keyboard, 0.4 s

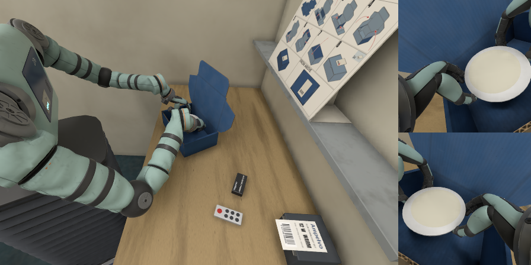R -6 552 605, -20 91 36, 88 1 48, 40, tips 13 13 105, 17 65 105, 3 66 105. L -62 550 709, 8 98 -16, -88 0 -47, 39, tips 13 -13 104, 18 -65 105, 3 -65 105. Base. Camera 1405, 2 68 73, 100 -3 0

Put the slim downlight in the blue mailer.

R> f32 x1 index 1 0 1 L> f32 w1 x1 thumb -1 0 0
